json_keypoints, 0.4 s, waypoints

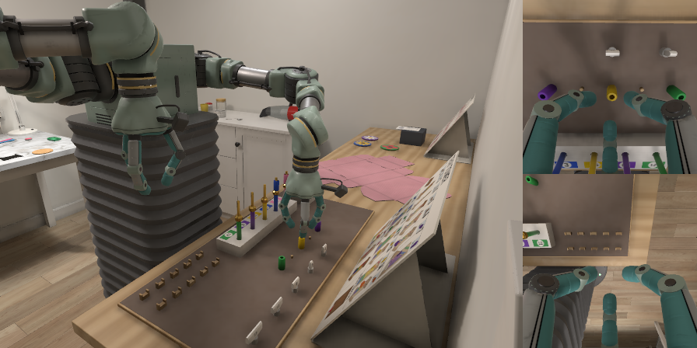R 387 -295 1058, 1 0 -100, -50 -87 0, 35, tips 0 -26 146, 22 13 146, -23 13 146. L 542 10 870, -1 0 -100, 51 -86 -1, 39, tips 0 28 147, 23 -14 147, -24 -14 147. Base. Camera 846 -640 1274, -51 78 -35, 84 54 0
{"right": {"points": [386.5, -294.6, 1178.3, 401.2, -270.8, 1058.4, 373.6, -318.8, 1058.2], "thumb": [0.0, -25.6, 146.2], "index": [22.0, 12.8, 146.4], "middle": [-22.5, 12.8, 146.5]}, "left": {"points": [543.2, 9.5, 990.5, 557.2, -15.6, 870.3, 527.2, 35.2, 870.7], "thumb": [0.0, 27.6, 147.1], "index": [23.4, -13.7, 147.0], "middle": [-24.2, -13.8, 146.8]}, "base": [0.0, 0.0, 0.000]}

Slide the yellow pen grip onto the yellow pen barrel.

{"right": {"points": [386.9, -294.7, 1178.6, 400.6, -270.0, 1058.7, 373.7, -317.9, 1058.4], "thumb": [0.0, -25.2, 146.2], "index": [21.8, 12.6, 146.4], "middle": [-22.4, 12.4, 146.5]}, "left": {"points": [542.6, 9.8, 984.5, 557.2, -15.6, 864.4, 527.2, 35.3, 864.6], "thumb": [0.0, 27.7, 147.0], "index": [23.4, -13.8, 146.9], "middle": [-23.7, -13.7, 146.8]}, "base": [-0.3, -0.5, 0.000]}
